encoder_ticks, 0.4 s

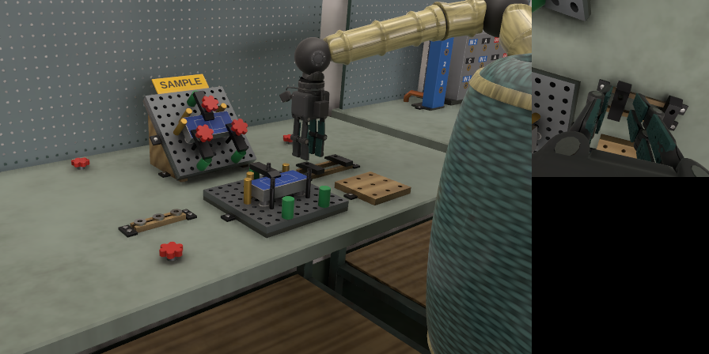R joints 118 39 64 111 -71 -76 -115, 679 -117 62, -2 0 -100, -1 -100 0, 37. Torso joints 487. Base. Camera -259 804 489, 71 -60 -36, -63 -77 3
3395,2494,2771,3311,1241,1181,734,37,487,0,0,2048

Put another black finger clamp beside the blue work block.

3390,2492,2767,3311,1235,1188,735,37,487,0,0,2048
